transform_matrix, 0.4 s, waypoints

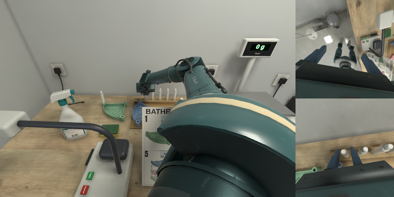R 496 -726 87, 38 -52 -76, -81 -58 0, 34. L 403 106 516, 0 0 -100, 0 -100 0, 110. Base. Head -58 34. Camera 75 -75 568, 43 -70 -57, -85 -52 0
right matrix: 0.442 -0.814 0.377 0.496 -0.623 -0.581 -0.525 -0.726 0.646 -0.003 -0.763 0.087; gripper: 0.034
left matrix: 1.000 0.000 0.001 0.403 0.000 -1.000 0.000 0.106 0.001 0.000 -1.000 0.516; gripper: 0.110
base: 0.000 0.000 0.000
head: -1.020 0.601

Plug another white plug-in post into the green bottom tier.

right matrix: 0.441 -0.814 0.378 0.497 -0.622 -0.581 -0.525 -0.728 0.647 -0.003 -0.763 0.079
left matrix: 1.000 0.000 0.000 0.403 0.000 -1.000 0.000 0.106 0.000 0.000 -1.000 0.516
head: -1.018 0.601
